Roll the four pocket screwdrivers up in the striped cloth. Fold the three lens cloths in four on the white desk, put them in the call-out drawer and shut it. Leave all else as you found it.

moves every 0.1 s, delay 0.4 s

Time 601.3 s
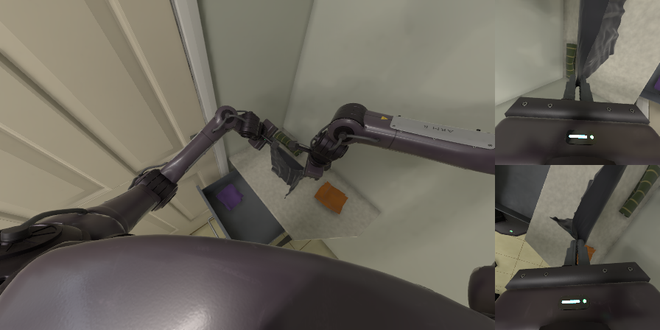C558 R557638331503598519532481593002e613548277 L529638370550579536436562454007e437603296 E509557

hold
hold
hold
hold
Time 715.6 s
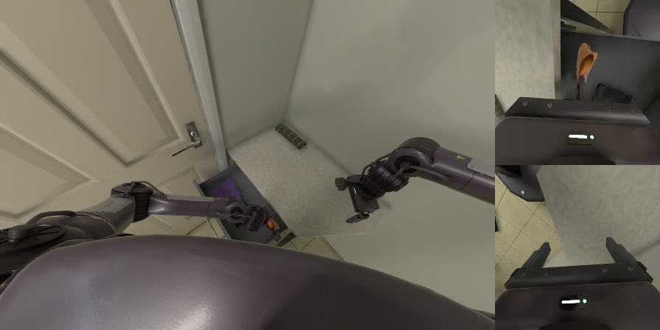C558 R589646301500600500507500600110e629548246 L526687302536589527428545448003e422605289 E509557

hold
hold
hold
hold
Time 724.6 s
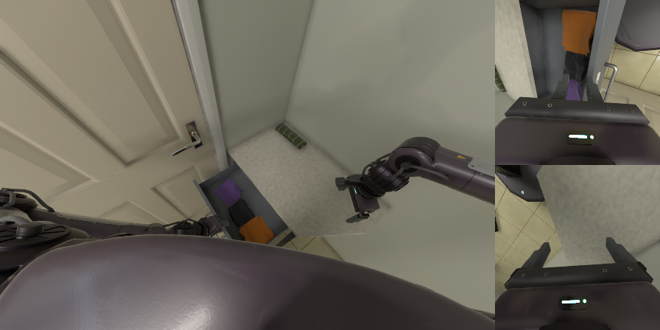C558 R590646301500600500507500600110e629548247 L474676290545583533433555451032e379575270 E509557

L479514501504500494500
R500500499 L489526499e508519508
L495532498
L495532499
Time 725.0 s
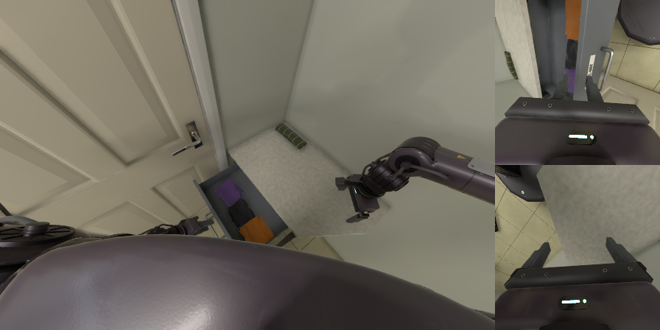C558 R590646301500600500507500600110e629548247 L459677291555573541441569458032e375567264 E509557

L495532497
L495530498
L498523499
L501517501
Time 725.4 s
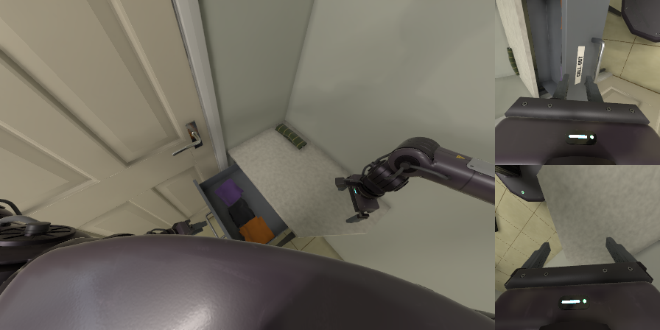C558 R590646301500600500507500600110e629548247 L453687292559568543445573460032e377573266 E509557

L503514502
L504512502
L502507501
hold
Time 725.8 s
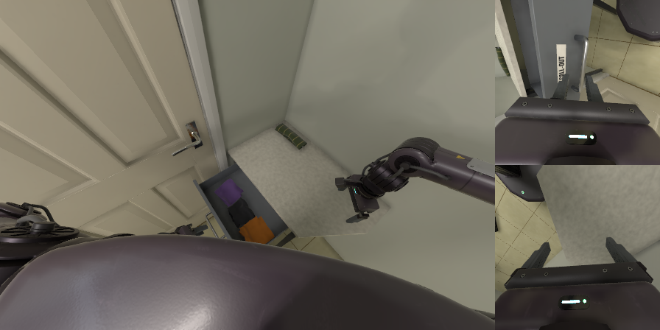C558 R590646301500600500507500600110e629548247 L451700291560568543445573460032e382583267 E509557

L499500499
hold
L501501500500500500496
L505505503
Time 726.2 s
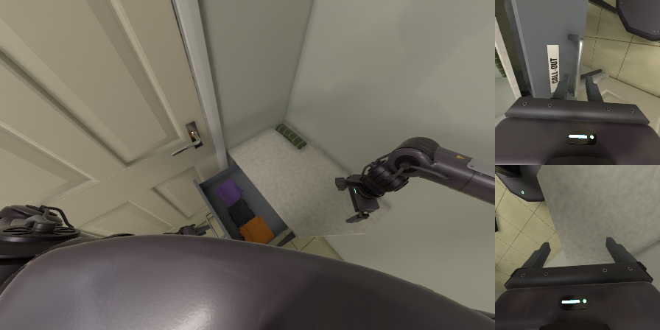C558 R590646301500600500507500600110e629548247 L453705292559568543445573460032e385588267 E509557

L510510506500500500494
L512513508
L511513508
L509510506500500500496
L507507504
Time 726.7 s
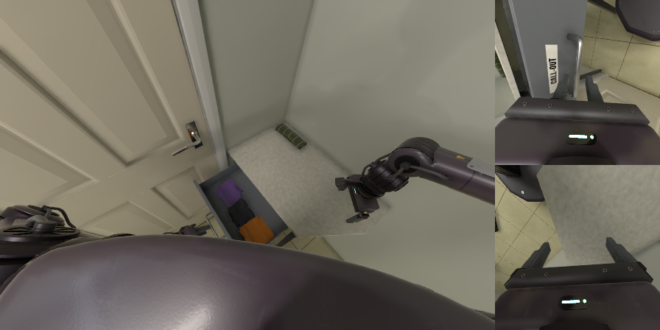C558 R590646301500600500507500600110e629548247 L453706293559568543445573460032e386589267 E509557

L503504502
L500501500
hold
L500499499500500500493
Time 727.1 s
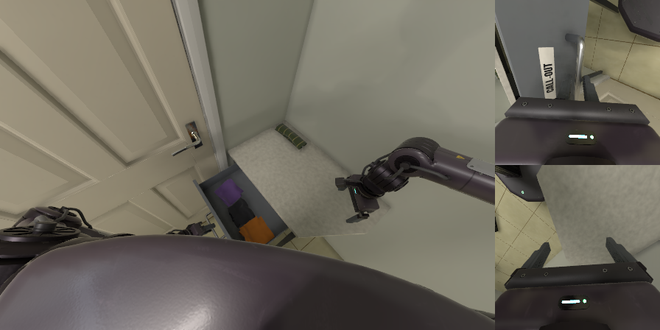C558 R590646301500600500507500600110e629548247 L458712297559568543445573460022e390594268 E509557

hold
hold
L500500499501500500494
hold
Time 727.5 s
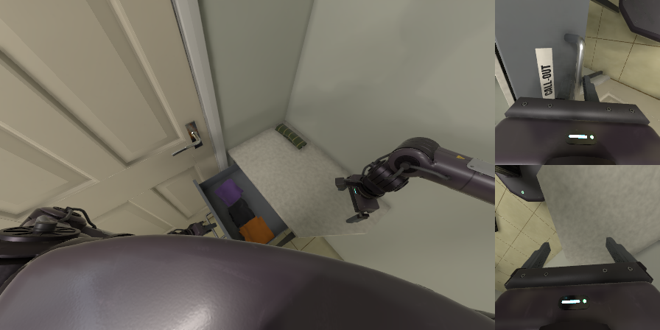C558 R590646301500600500507500600110e629548247 L459713297559568543445573460022e391595269 E509557

hold
hold
L500500499500500500494
L500500499500500500494
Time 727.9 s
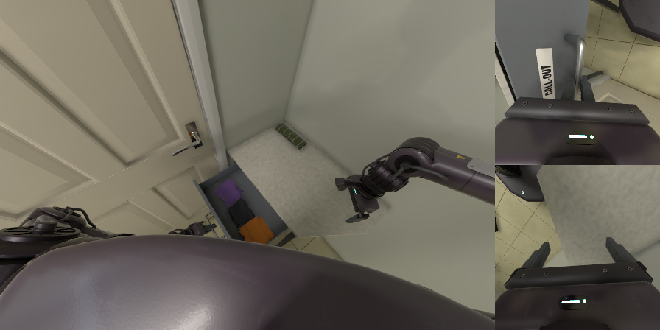C558 R590646301500600500507500600110e629548247 L459713297559568543445573460012e391595268 E509557

L500500499500500501494
hold
L500500499500500500500
hold
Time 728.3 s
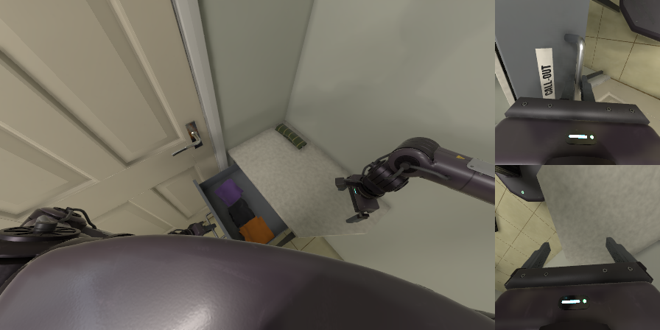C558 R590646301500600500507500600110e629548247 L459713297559568543445573460012e391595268 E509557

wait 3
L503500501
L505500503
L508500505
L512500508
L519500513
L525500518
L528500520
L527500519e513507512
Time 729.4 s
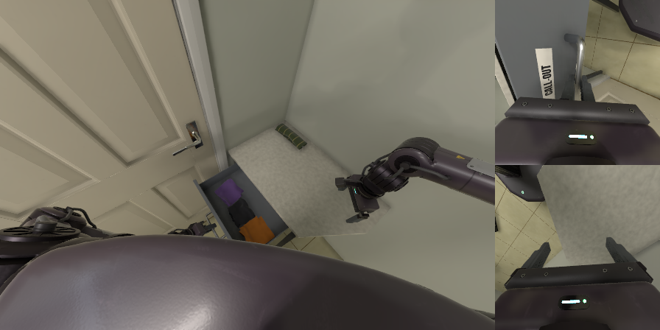C558 R590646302500600500507500600110e630548247 L460713298559568543445573460012e392595269 E509557

L527500519
L527500519
L527500519
L526500519
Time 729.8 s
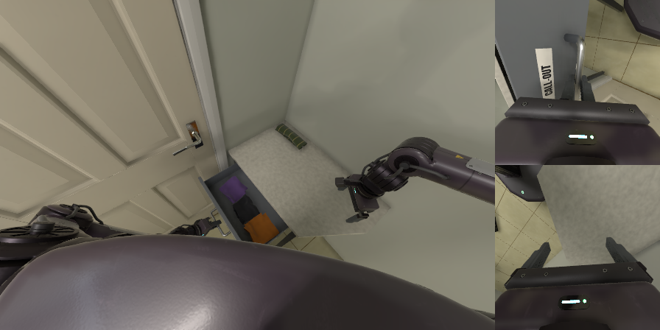C558 R590646302500600500507500600110e630548248 L466713303559569543444573460012e394597272 E509557

L526500519
L526500519
L527500519
L526500519
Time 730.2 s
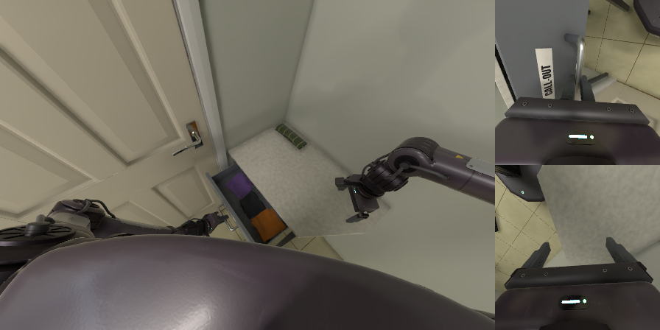C558 R590646302500600500507500600110e630548247 L475713309559569543444573460012e399599275 E509557

L526500519
L526500519
L526500519
L525500519
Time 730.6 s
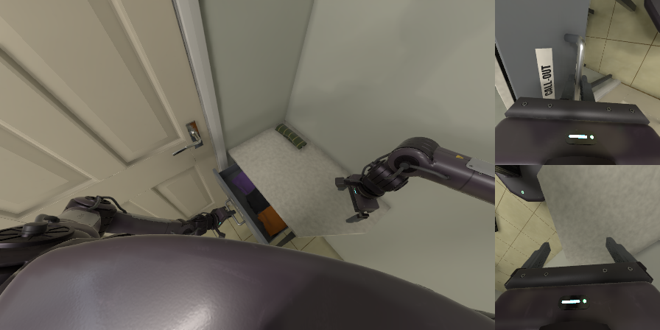C558 R590646302500600500507500600110e630548248 L484713315559569543444573460012e403601278 E509557

L525500519
L525499519
L525499519
L525499518
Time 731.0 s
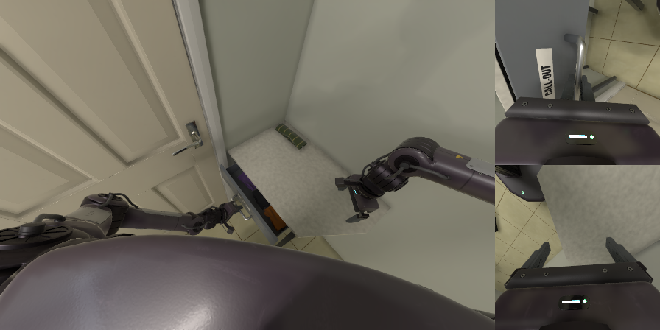C558 R590646302500600500507500600110e630548247 L493713322559569543444573460012e409604281 E509557

L522499516
L518499514
L516499512
L515499512
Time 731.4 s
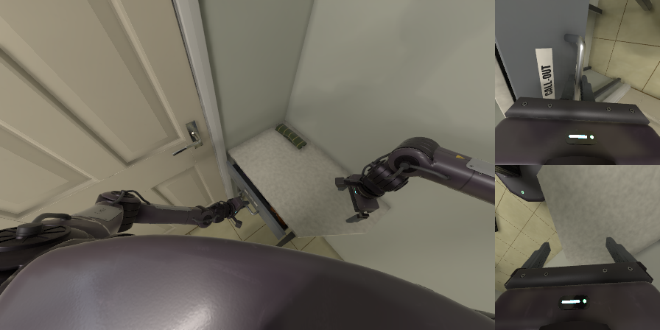C558 R590646302500600500507500600110e629548247 L501713328559569543444573460012e416606284 E509557

L513499510
L511500509
L509500508
L509500507
